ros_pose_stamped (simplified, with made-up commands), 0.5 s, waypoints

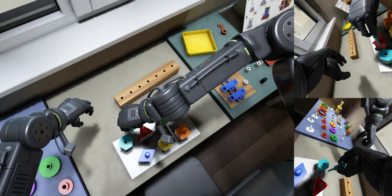R 420 122 974, 0 0 -100, 50 87 0, 9, tips 12 27 104, 21 48 106, 6 49 106, -8 35 50, -18 34 45. L 520 230 980, 0 0 -100, -50 87 0, 26, tips 13 -20 105, 20 -59 106, 6 -59 105, -9 -34 55, -19 -34 49. Base. Camera 300 172 1535, 29 -24 -93, -54 -84 5
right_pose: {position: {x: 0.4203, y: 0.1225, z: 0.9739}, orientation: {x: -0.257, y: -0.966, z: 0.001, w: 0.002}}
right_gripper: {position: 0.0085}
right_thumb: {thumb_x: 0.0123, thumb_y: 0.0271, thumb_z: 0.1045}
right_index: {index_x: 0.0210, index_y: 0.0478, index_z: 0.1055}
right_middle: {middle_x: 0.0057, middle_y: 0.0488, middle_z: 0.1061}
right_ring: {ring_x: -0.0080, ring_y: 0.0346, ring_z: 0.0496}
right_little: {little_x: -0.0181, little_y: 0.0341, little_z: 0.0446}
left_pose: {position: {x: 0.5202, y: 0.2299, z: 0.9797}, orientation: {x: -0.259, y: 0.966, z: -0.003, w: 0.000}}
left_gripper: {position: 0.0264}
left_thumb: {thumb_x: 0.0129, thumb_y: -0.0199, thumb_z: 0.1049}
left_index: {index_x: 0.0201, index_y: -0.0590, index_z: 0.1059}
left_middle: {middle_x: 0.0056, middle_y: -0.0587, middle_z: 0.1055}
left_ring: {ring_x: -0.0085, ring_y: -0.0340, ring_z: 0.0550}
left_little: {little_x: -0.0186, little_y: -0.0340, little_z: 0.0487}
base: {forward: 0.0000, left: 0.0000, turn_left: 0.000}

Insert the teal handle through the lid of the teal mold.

right_pose: {position: {x: 0.4069, y: 0.1536, z: 0.9592}, orientation: {x: -0.258, y: -0.966, z: 0.000, w: -0.009}}
right_gripper: {position: 0.0000}
right_thumb: {thumb_x: 0.0134, thumb_y: 0.0347, thumb_z: 0.1019}
right_index: {index_x: 0.0202, index_y: 0.0446, index_z: 0.1045}
right_middle: {middle_x: 0.0051, middle_y: 0.0447, middle_z: 0.1037}
right_ring: {ring_x: -0.0082, ring_y: 0.0338, ring_z: 0.0504}
right_little: {little_x: -0.0179, little_y: 0.0341, little_z: 0.0445}
left_pose: {position: {x: 0.5202, y: 0.2299, z: 0.9797}, orientation: {x: -0.259, y: 0.966, z: -0.002, w: 0.000}}
left_thumb: {thumb_x: 0.0122, thumb_y: -0.0192, thumb_z: 0.1049}
left_index: {index_x: 0.0193, index_y: -0.0597, index_z: 0.1059}
left_middle: {middle_x: 0.0056, middle_y: -0.0596, middle_z: 0.1054}
left_ring: {ring_x: -0.0085, ring_y: -0.0342, ring_z: 0.0549}
left_little: {little_x: -0.0183, little_y: -0.0341, little_z: 0.0483}
